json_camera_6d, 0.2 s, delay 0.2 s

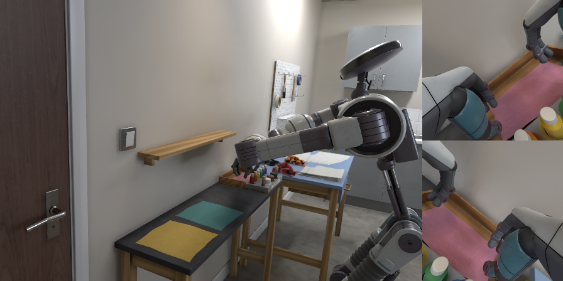R 272 176 2131, -14 97 21, -94 -20 27, 28, tips 22 34 153, 30 83 155, 6 82 154. L 189 206 1962, -13 96 24, 78 25 -57, 29, tips 21 -34 153, 30 -82 154, 6 -83 154. Base. Camera 1437, 6 -98 -19
{"right": {"position": [0.272, 0.176, 2.131], "rotation": [-0.304, 0.156, -0.940, -0.942, -0.198, 0.272], "gripper": 0.028, "thumb": [0.022, 0.034, 0.153], "index": [0.030, 0.083, 0.155], "middle": [0.006, 0.082, 0.154]}, "left": {"position": [0.189, 0.206, 1.962], "rotation": [0.610, -0.116, 0.784, 0.781, 0.251, -0.572], "gripper": 0.029, "thumb": [0.021, -0.034, 0.153], "index": [0.030, -0.082, 0.154], "middle": [0.006, -0.083, 0.154]}, "base": [0.000, 0.000, 0.000]}

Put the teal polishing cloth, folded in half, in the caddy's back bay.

{"right": {"position": [0.270, 0.150, 2.129], "rotation": [-0.304, 0.160, -0.939, -0.938, -0.224, 0.266], "gripper": 0.028, "thumb": [0.022, 0.034, 0.153], "index": [0.030, 0.083, 0.154], "middle": [0.006, 0.083, 0.154]}, "left": {"position": [0.186, 0.180, 1.959], "rotation": [0.611, -0.116, 0.783, 0.778, 0.276, -0.565], "gripper": 0.029, "thumb": [0.021, -0.034, 0.153], "index": [0.030, -0.083, 0.154], "middle": [0.006, -0.083, 0.154]}, "base": [0.000, 0.000, 0.000]}
